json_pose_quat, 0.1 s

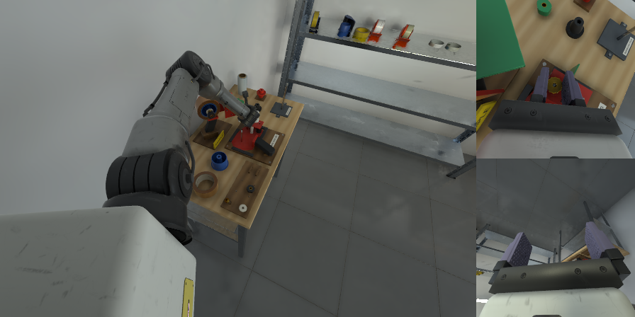R 596 -166 422, 7 10 -99, -98 -16 -8, 94. L 270 824 100, 10 74 -67, 99 -12 1, 25. Base. Head 86 54. Camera 165 72 788, 4 58 -81, 100 -7 0
{"right": {"position": [0.596, -0.166, 0.422], "rotation": [0.058, -0.762, 0.645, 0.006], "gripper": 0.094}, "left": {"position": [0.270, 0.824, 0.100], "rotation": [0.268, -0.682, -0.607, -0.308], "gripper": 0.025}, "base": [0.000, 0.000, 0.000], "head": [1.500, 0.949]}

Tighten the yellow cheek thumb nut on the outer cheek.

{"right": {"position": [0.596, -0.165, 0.423]}, "left": {"position": [0.271, 0.824, 0.100], "rotation": [0.244, -0.730, -0.549, -0.325], "gripper": 0.036}, "base": [0.000, 0.000, -0.001]}
